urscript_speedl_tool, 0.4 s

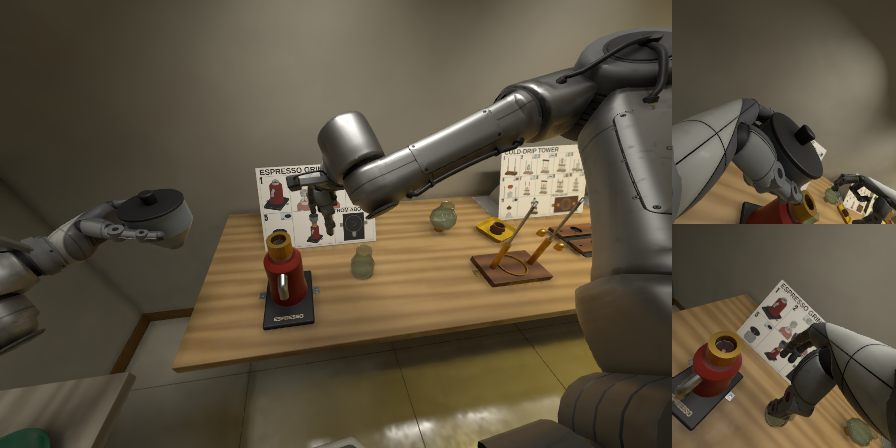R -32 322 415, 0 100 1, -34 -1 94, 71, tips 11 7 134, 26 94 136, 7 95 135, -11 44 71. L -350 271 357, 92 15 36, 36 0 -93, 98, tips 9 6 133, 26 -109 135, 7 -107 135, -10 -107 132. Base. Head -13 39. Camera 608, 0 63 77, 100 0 0

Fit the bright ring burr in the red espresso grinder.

speedl(in_tool([-0.172, -0.049, -0.023, 0.01, 0.00, -1.29]), a=5) # right
rq_move(80) # right
set_thumb([0.000, 0.000, 0.000]) # right
set_index([0.000, 0.000, 0.000]) # right
set_middle([0.000, 0.000, 0.000]) # right
set_ring([0.000, 0.000, 0.000]) # right
speedl(in_tool([0.032, 0.033, 0.211, 0.00, 0.00, 0.00]), a=5) # left
rq_move(51) # left
set_thumb([0.000, 0.000, 0.000]) # left
set_index([0.000, 0.000, 0.000]) # left
set_middle([0.000, 0.000, 0.000]) # left
set_ring([0.000, 0.000, 0.000]) # left
set_base([0.000, 0.000, 0.000])
set_head([0.00, 0.00])
